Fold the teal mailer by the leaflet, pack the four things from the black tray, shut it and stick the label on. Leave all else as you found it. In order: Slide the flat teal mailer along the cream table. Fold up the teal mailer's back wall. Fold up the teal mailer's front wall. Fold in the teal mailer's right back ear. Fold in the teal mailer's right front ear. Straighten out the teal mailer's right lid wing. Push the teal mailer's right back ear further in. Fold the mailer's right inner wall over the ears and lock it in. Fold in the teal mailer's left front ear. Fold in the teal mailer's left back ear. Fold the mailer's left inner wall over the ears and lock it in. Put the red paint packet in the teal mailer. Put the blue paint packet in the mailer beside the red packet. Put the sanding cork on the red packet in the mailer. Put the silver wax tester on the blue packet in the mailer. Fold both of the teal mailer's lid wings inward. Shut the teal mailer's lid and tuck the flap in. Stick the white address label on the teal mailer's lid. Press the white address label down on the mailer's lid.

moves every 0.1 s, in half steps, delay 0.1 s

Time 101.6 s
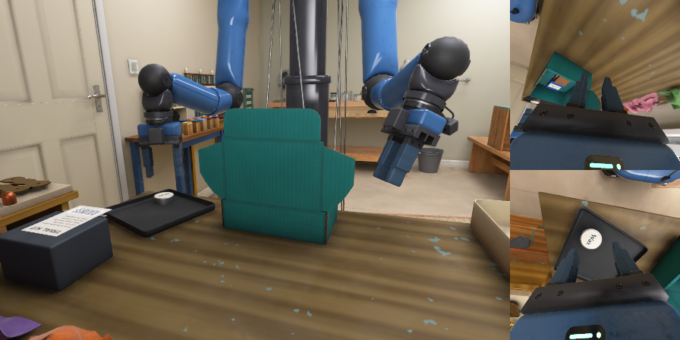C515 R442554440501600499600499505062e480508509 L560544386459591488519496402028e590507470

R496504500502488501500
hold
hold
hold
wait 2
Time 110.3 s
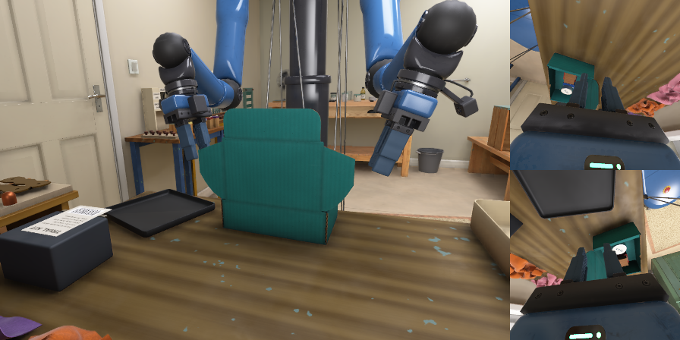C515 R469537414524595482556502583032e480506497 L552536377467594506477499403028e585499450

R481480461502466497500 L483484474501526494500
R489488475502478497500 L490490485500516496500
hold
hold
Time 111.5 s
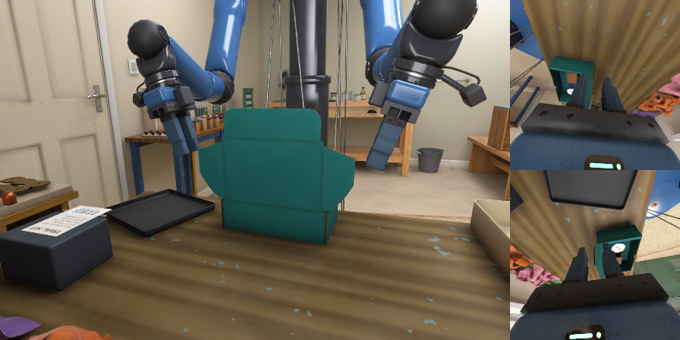C515 R466533407529595488538500592029e475500485 L549533373472595512462501408028e581493441

hold
R523508488502500504500 L478510506499500497500
R544512480503500506500 L454514515499500495500
R553514478505500508500 L448514518499500495500
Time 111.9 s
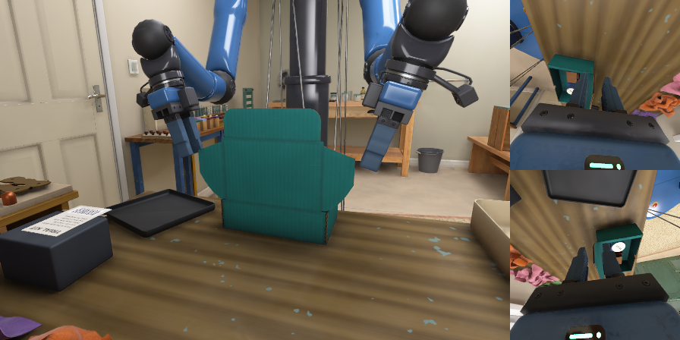C515 R469534406527596489538500592029e476500484 L545534374473596512462501408028e581493442

R549512480503500506500 L453514517499500495500
R531508486 L472512509
hold
hold
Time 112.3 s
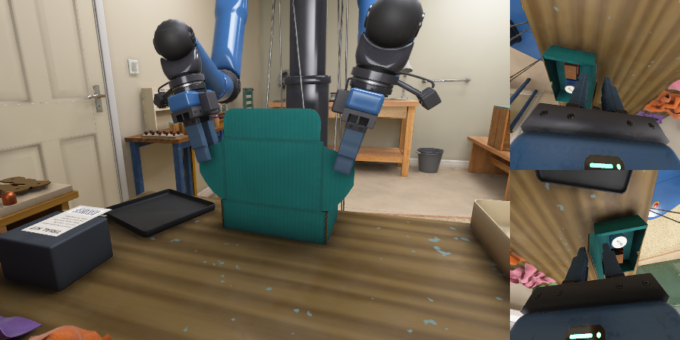C515 R477535403524597491538499592029e480500482 L537535378477597511462501408028e576494445

R501504498502500501471 L502502497502500501472
hold
hold
hold
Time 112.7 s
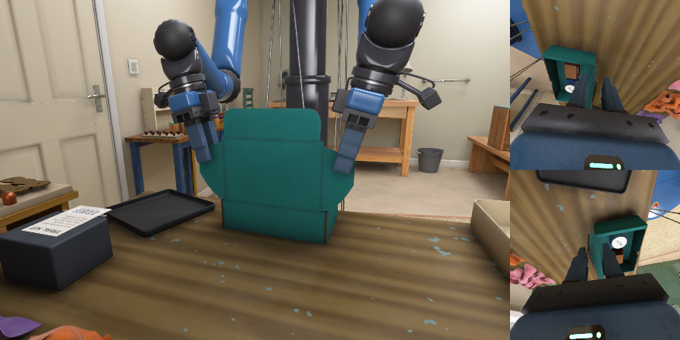C515 R477535403524597491538499592029e480500482 L537535378476596511462501408028e576494444

hold
hold
hold
hold
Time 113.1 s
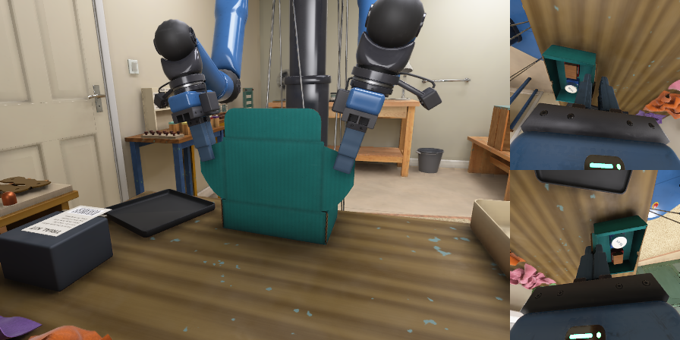C515 R477535403524597491538499592005e480500482 L537535378476596511462501408010e576494444

hold
hold
R502502497500504500500 L501504498500498500500
R503502499500516500500 L502504501500484500500
R506502506500530500500 L503504506500470500500
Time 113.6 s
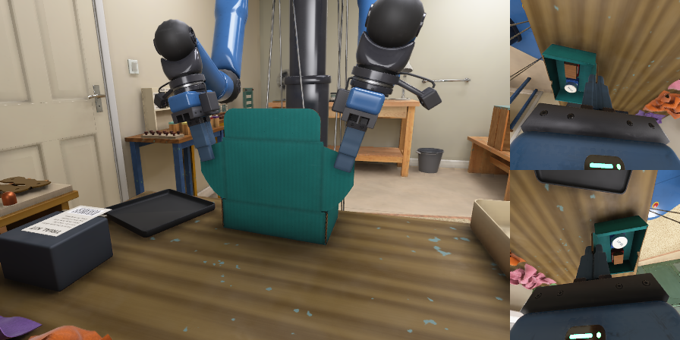C515 R477535403523597491539499592005e480500482 L537535378476596511462501407002e576494444

R508502507500536500500 L502504508500464500500
R508502507500538500500 L502504508500462500500
R509502505500538500500 L502504508500462500500
R510502503500536500500 L502504508500462500500
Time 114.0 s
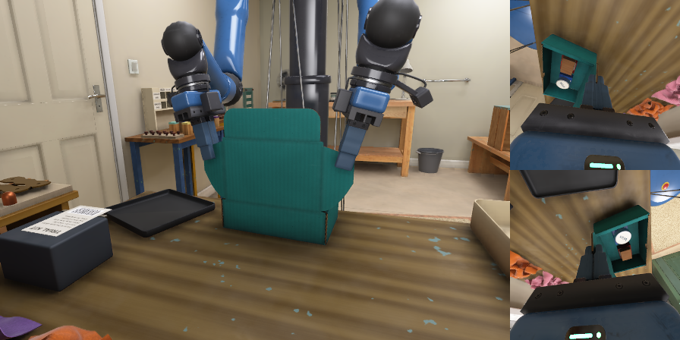C515 R478535405520597485561499579005e481502487 L537535380474597504487501401002e578498450

R510502503500536500500 L499504509502462501500
R511502504500536500500 L498504508503462499500
R511504504500536500500 L498504508500464500500
R512502503500536500500 L498504508500464500500
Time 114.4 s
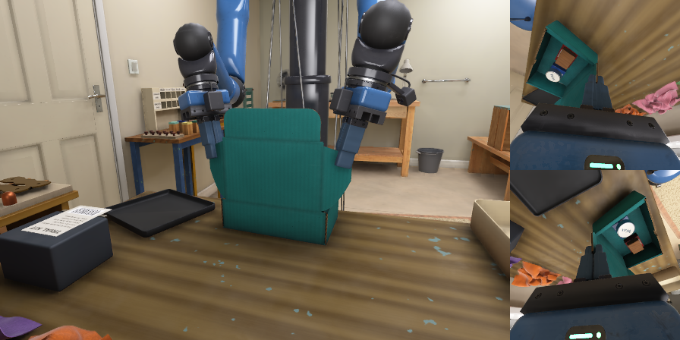C515 R480535406515597480581499558005e483504492 L537535382475597497516501401002e579501455

R514502504500538500500 L498506508499462502500
R512504503497538501500 L497506510499462502500
R512504503497536501500 L497506510498464503500
R514504504496536502500 L497506510498464503500
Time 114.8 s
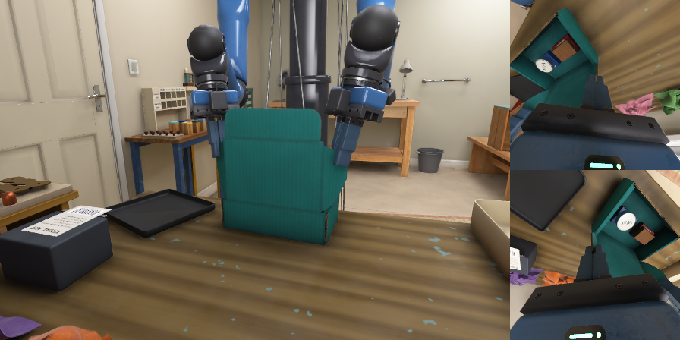C515 R482535408508597475595500532005e485506496 L537535385476596488543499410002e579503461

R515504502495536501500 L497506510495464504500
R515506502493534500500 L496506511495464504500
R515506502493534500500 L494506510494464506500
R515506502493536500500 L494508510494464506500
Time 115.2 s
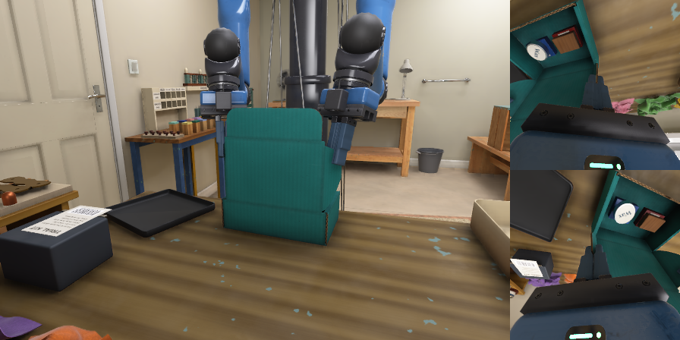C515 R485536409500595470600502505005e487507500 L536536387479595478566497425002e580506468

R515506502491536499500 L494508510494466506500
R516506500488534500500 L494508510495466509500
R516508500488534500500 L494508510492466509500
R517510503487534502500 L496510511491466511500
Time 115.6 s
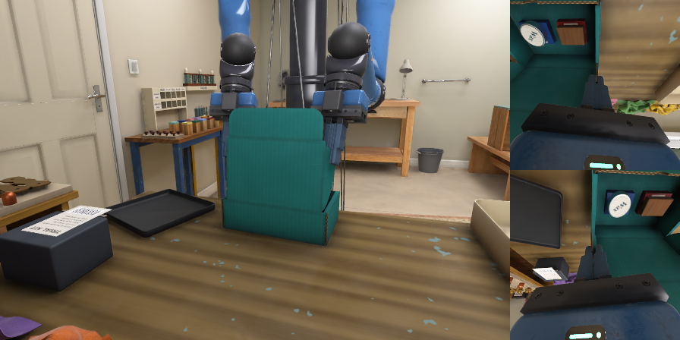C515 R487536410490593464597502477005e489508505 L535536390482593467585498447002e582508475

R516514505483530502500 L497512512487470513500
R514516508480526502500 L499514513483474513500
R513520513474518505500 L503518515477482515500
R513524517469508510500 L506522517472492516500
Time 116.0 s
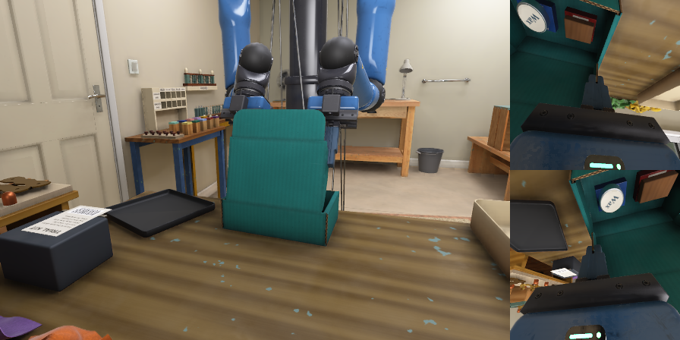C515 R490537411480588457590499457002e490509512 L534538393483588455594501466002e586509485

R510528518468502511500 L509526517468498516500
R510528515468500511500 L509526517469498514500
R508530514470500512500 L508526514469500514500
R507532511469500514500 L508528510467500513500
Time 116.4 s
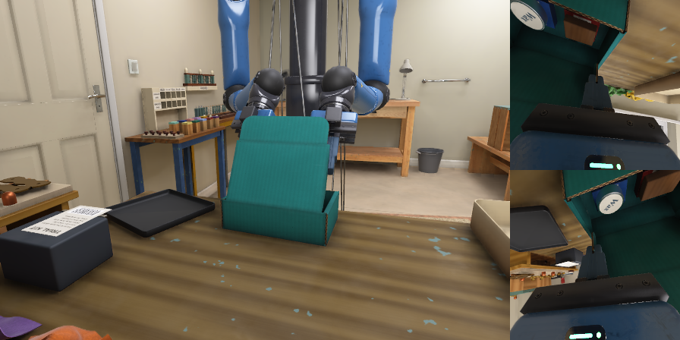C515 R492542416470570436588494452002e487510527 L535542398476570433596506472002e596510501

R507534511467500513500 L507530509466500515500
R506532510470500512500 L508528507469500514500
R505530508475500511500 L506524506473500510500
R504524505479500508500 L503520502479500508500
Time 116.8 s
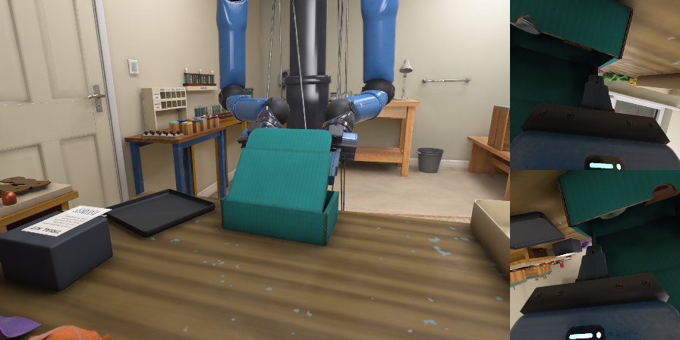C515 R494547419463548420588491454002e482509535 L537548401469547417595509470002e604508510

R502522504482500508500 L503518499483500509500
R503520502487500506518 L502514501487502506518
L500508500
L499504497499500502500
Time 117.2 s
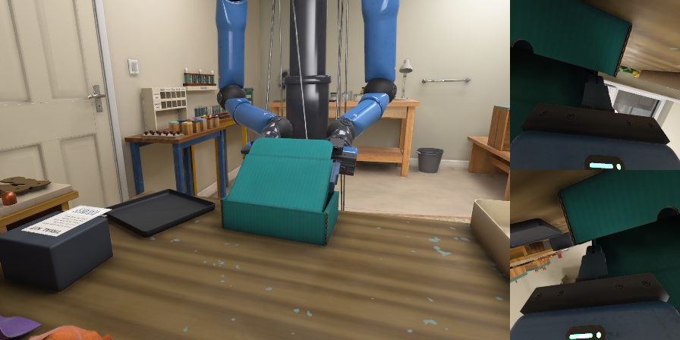C515 R494551420460533414589490455002e481509535 L537551402466533412594510468002e606507511

hold
hold
hold
R502498504 L505498503
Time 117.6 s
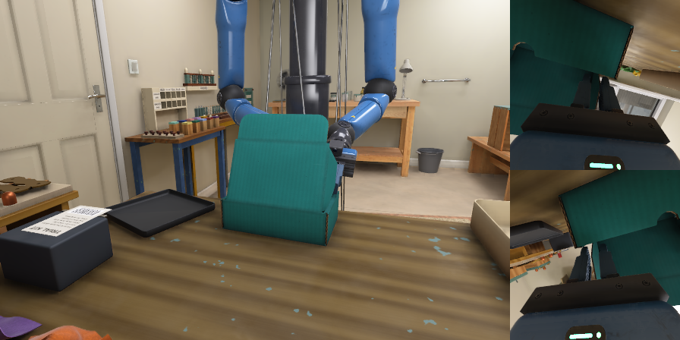C515 R494552420460533414589490455020e481509535 L537552402466532411594510468020e606507511

R509490517 L511488516
R514484527 L514482527
R517480531 L515482530
R517480531 L515480530
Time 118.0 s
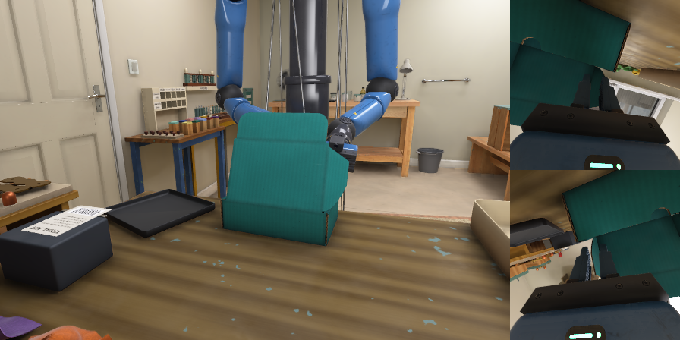C515 R496549424460533414589490455020e479508537 L538549406466532412594510468020e609506514

R516482528 L516482528
R513486521 L513486521
hold
R503500499
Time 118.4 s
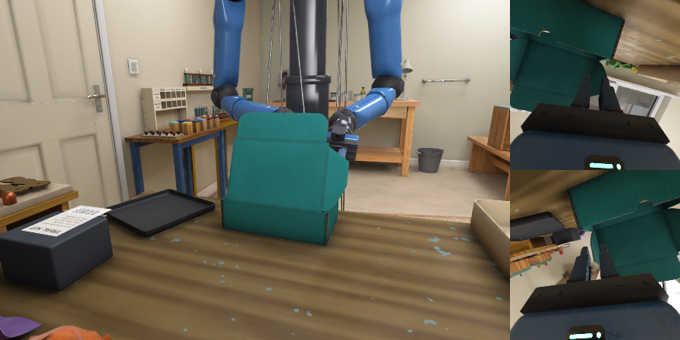C515 R499545430460534414589490455020e475508540 L541545413466532411594510468020e615503518

hold
hold
hold
L504502498
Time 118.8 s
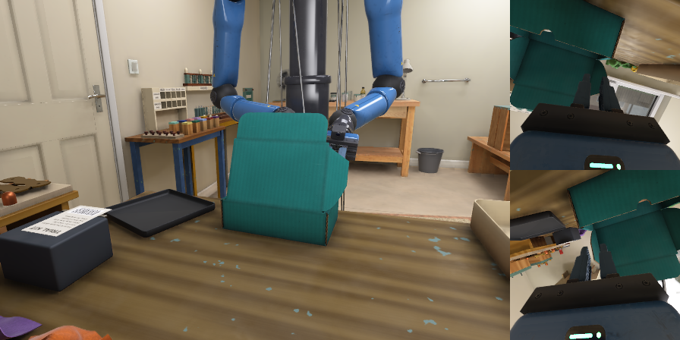C515 R499544431460533414589490455020e475508540 L541544413466532411594510468020e615503518

R503502499 L503500499
hold
hold
hold
R497498494506496501504 L504500489505506491504
